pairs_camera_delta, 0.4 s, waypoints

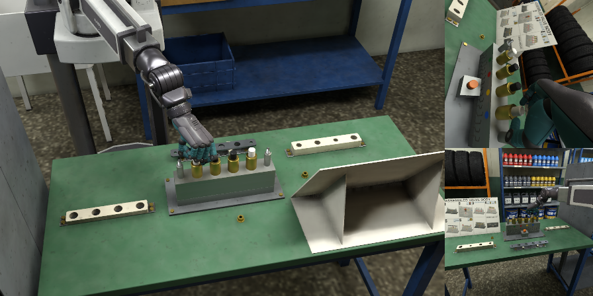R -72 40 1241, -17 87 45, 86 36 -37, 12, tips 18 25 104, 17 69 106, 7 34 79, -8 30 72, -18 31 64. Base. Camera 1014, -1 -74 -68

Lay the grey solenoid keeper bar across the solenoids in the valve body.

position x=+6 y=-34 z=-21 rotation rx=-0.1 ry=+1.5 rz=+1.5 grip=+13 thumb thumb_x=-1 thumb_y=-8 thumb_z=+2 index index_x=-1 index_y=+9 index_z=+0 middle middle_x=+0 middle_y=+2 middle_z=+7 ring ring_x=-1 ring_y=+2 ring_z=+6 little little_x=-1 little_y=+2 little_z=+6
